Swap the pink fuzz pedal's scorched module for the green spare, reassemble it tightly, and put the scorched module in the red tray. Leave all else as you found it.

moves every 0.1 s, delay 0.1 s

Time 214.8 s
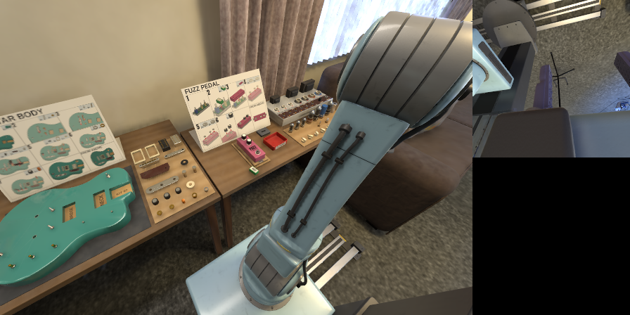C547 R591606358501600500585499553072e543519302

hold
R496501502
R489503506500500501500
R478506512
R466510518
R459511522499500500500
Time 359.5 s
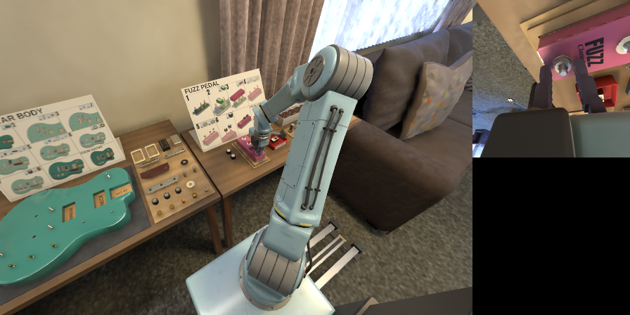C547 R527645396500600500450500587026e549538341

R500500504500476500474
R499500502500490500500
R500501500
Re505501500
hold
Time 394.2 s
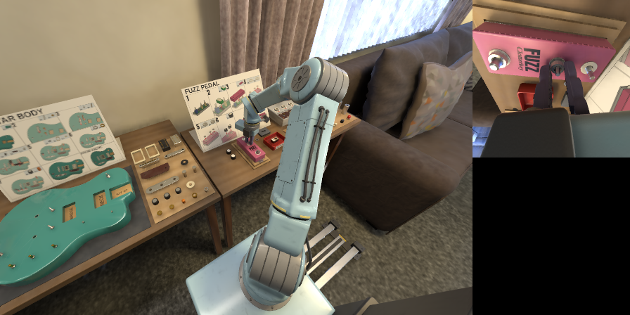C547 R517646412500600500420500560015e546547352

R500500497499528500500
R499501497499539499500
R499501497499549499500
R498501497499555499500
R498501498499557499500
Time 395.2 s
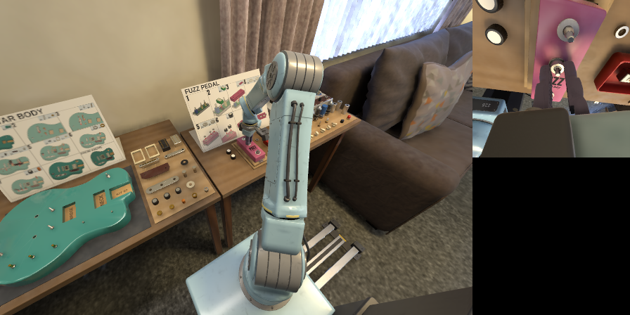C547 R515646412499600501563499577015e529542350

R500501501499560499500
R501501502499561499500
R501501502498561499500
R502501501499560500500
R503501501499561500500
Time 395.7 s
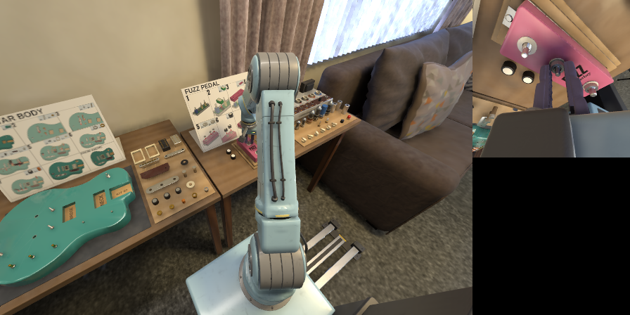C547 R514645414500600501597500477015e518542351

R503501501499560500500
R504501500499560499500
R504501500499561499500
R504501499499560500500
R504501498499560500500
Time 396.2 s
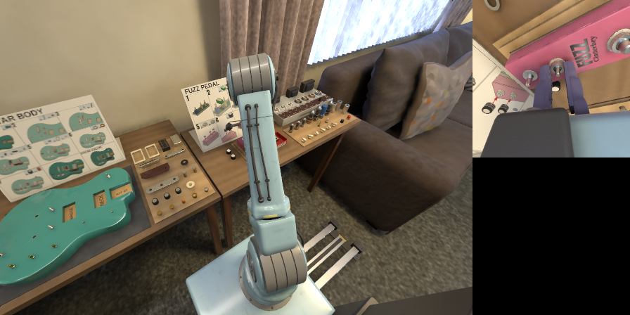C547 R516645415500600501520501402015e507544351

R504501498499561500500
R504501497499552500500
R503501497499540500510e488505501
R502501498499525500508
R501501499499511500500
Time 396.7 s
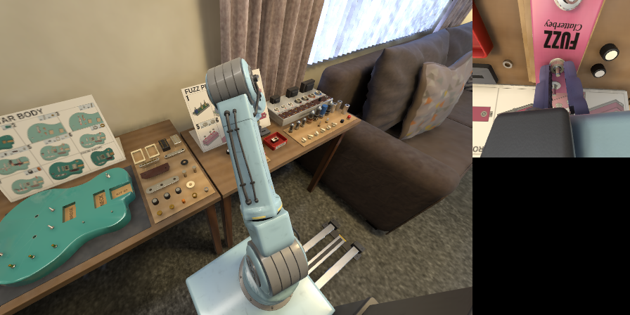C547 R518646414500600500431500428017e497547351

hold
hold
R500500501500492500500
R500500503500480500500
R499500504500466500500
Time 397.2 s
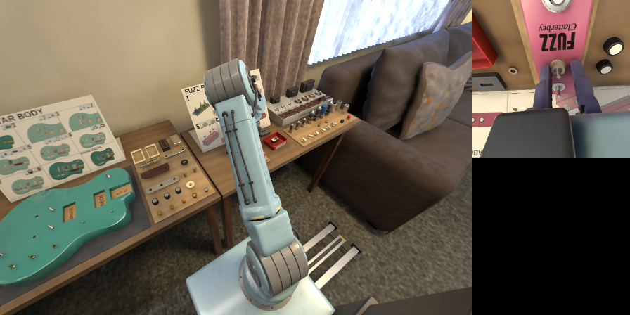C547 R518646414500600500427500431023e497548351

R497500503500452500500
R495499501501444501500
R495499501501441501500
R495500499500442500500
R494500498500441500500
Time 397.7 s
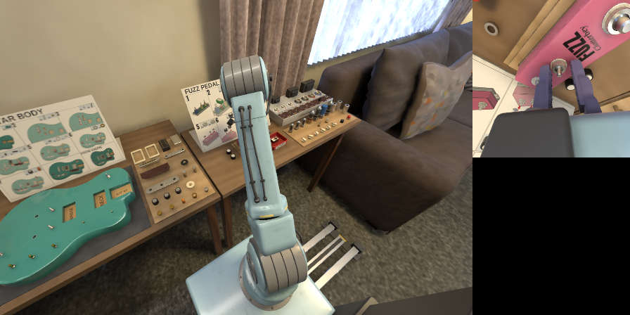C547 R516646416500600500508500400023e506545352

R495499497500441501500
R496500496500441501500
R497501495500443500500
R498500494500442500500e522497498
R500499495500442501500
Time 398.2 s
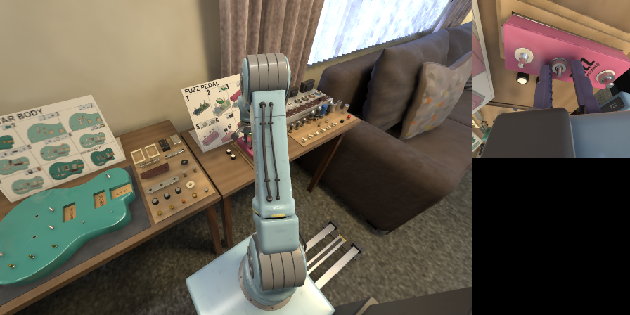C547 R514646414500600500594500465023e516543351

R501500495500442501500
R501500494501442501500
R503500495501441501500
R505500496500443500500
R505500497500444500500
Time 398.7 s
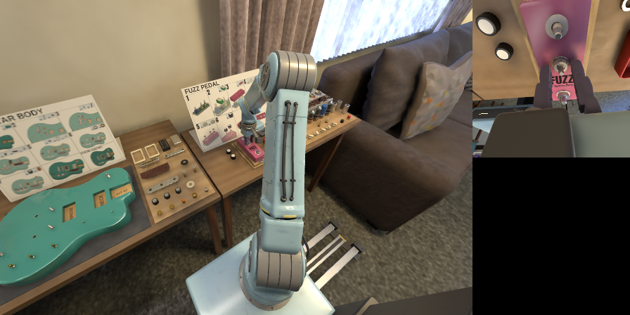C547 R514646411500600500573500569023e528542350

R505500498500445501500
R506500499500444501500
R505500501500445501500
R505500502500447501500
R504500503500451501500
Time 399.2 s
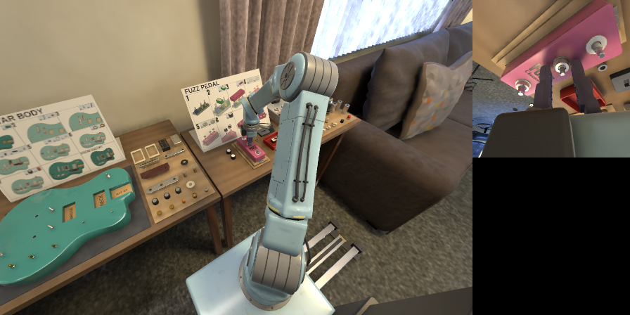C547 R517646410500600500474500597023e540544350

R502500504500458500500
R500500503500471500477
R499500502500485501500
hold
hold
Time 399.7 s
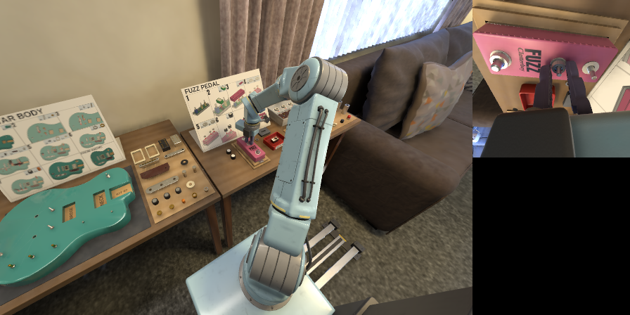C547 R518646412500600500420500561016e546547352

hold
hold
hold
hold
R501501498500513499500
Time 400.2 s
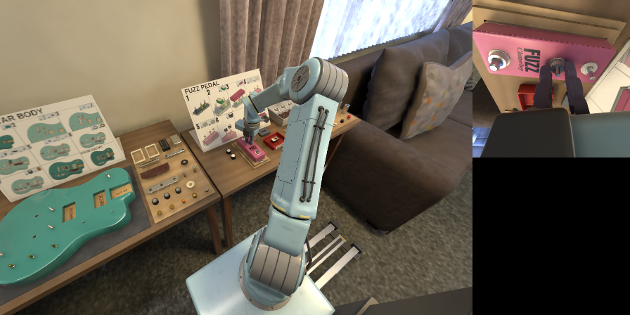C547 R517646412499600500420500560015e546547352

R500501498500527499500
R499501497500541499500e490495498
R499501497499551499500
R498501497499556499500
R498501498499557499500
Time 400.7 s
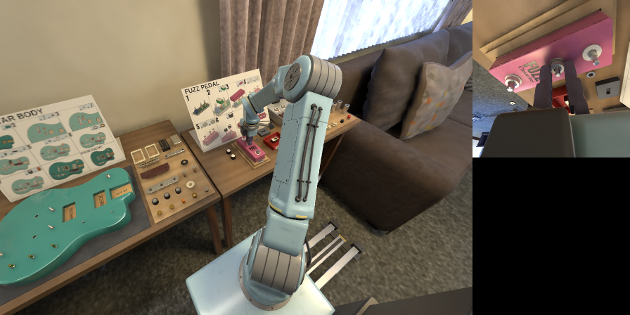C547 R516646411499600501475499597015e541545351

R498501499499557499500
R498501500499558499500
R498501500499560499500
R499501501498560499500
R500501501498559499500
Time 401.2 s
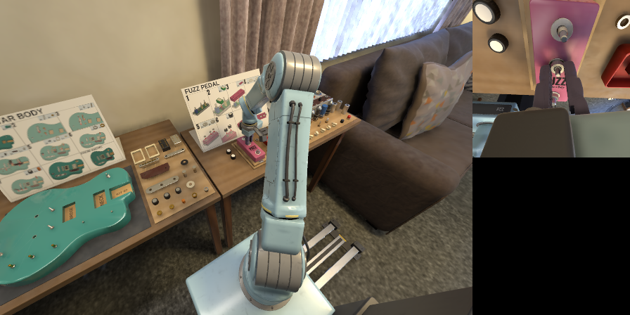C547 R515646412500600501573499568015e530542350

R500501501499560499500
R501501502499561499500
R501501501499559500500
R502501501499559500500
R503501501498561500500
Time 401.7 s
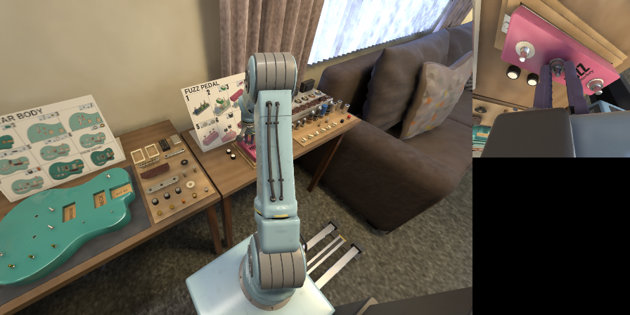C547 R514646414500600501594501465015e518542350

R503501501498560500500
R504501500499559499500e483504501
R504501499499559499500e482504501
R504501499499559500500e480505501
R504501498499560500500e479506501
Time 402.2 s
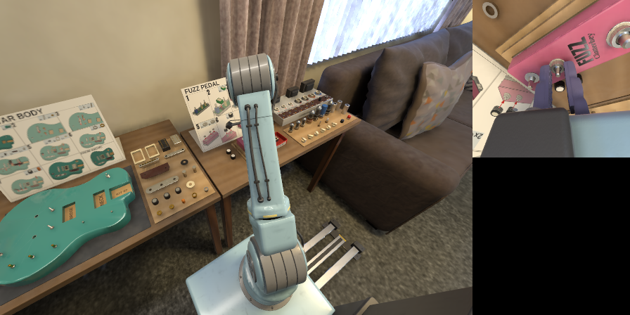C547 R516646415500600501510501400015e508544351

R504501498499559500500e479506501
R504501497499559499500e478507501
R503501496499558499500
R502501497500550500500
R501501498500538500500
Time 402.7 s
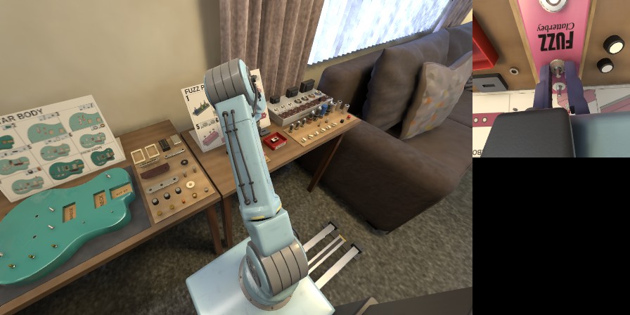C547 R518646414500600500418500443015e497547351

R501501499500523500500
hold
R500501500500503500500
hold
hold
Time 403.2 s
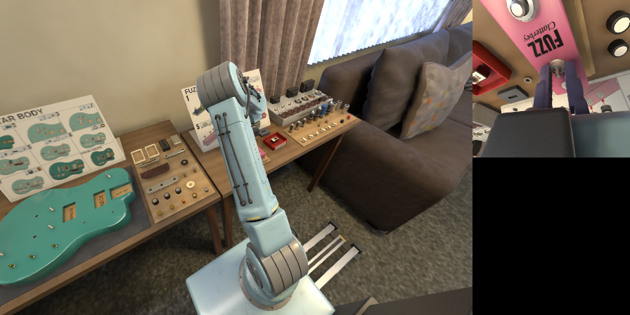C547 R518646414500600500405500467015e492549351

R501501500500507500500
R501501499500514500500
R501501499500522499500
R501501499500528499500
R501501499500528499500
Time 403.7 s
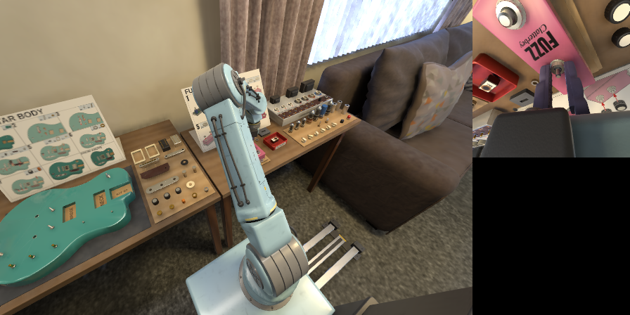C547 R518646413500600500400500490015e490550351

R501501499500522500500
R501501499500513500500
hold
hold
R500500500500500500500
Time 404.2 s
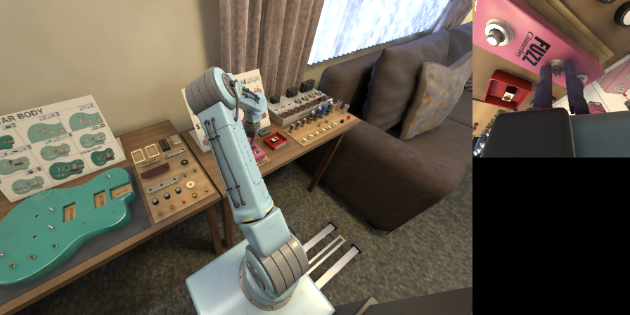C547 R518646413499600500401499515015e486552351

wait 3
R500500500500500500510
R500500500500500500508
hold
hold
R500500500500499500500
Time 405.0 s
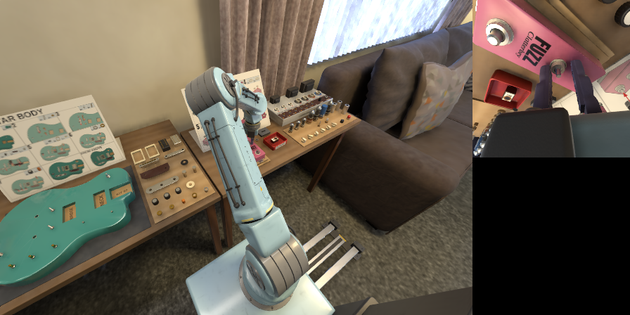C547 R518646412500600500401500515023e486552351

R502500501500494500500
R504501502501486500500
R504501502501477500500
R501500502500472500500
R498500502500476500500
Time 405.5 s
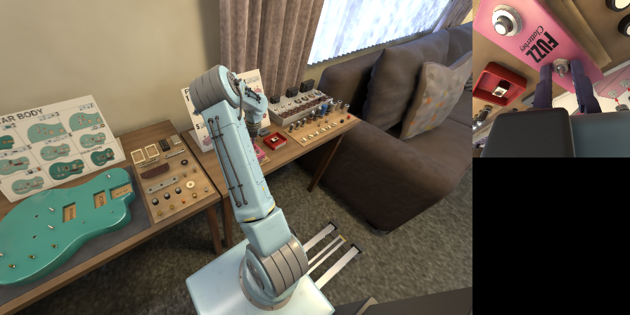C547 R519646413500600500400500494023e489551351

R496500501500484500477
R498500500500492500500
hold
R500500500
hold
